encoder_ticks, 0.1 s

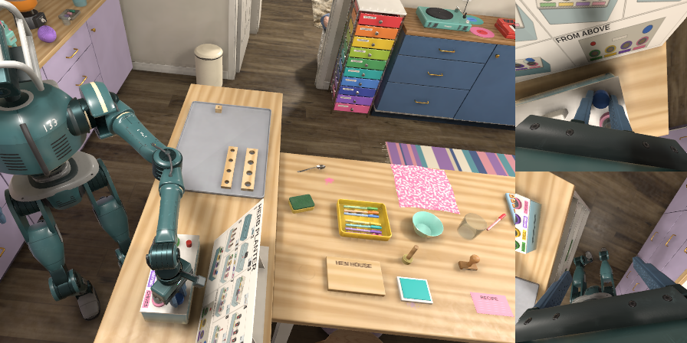R joints 140 39 -110 103 -50 96 -121, 383 -165 378, 0 0 -100, 0 -100 0, 110. L joints 83 19 -84 48 -102 84 55, 640 191 96, 9 3 -100, 43 -90 1, 28. Torso joints 416. Base. Camera 1083 87 1084, -55 42 -72, 54 84 7
3644,2496,802,3217,1476,3143,670,110,2989,2261,1094,2589,888,3009,2668,28,416,0,0,2048

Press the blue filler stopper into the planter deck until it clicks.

3645,2496,802,3218,1476,3143,671,110,2994,2262,1096,2591,890,3015,2668,20,416,0,0,2048
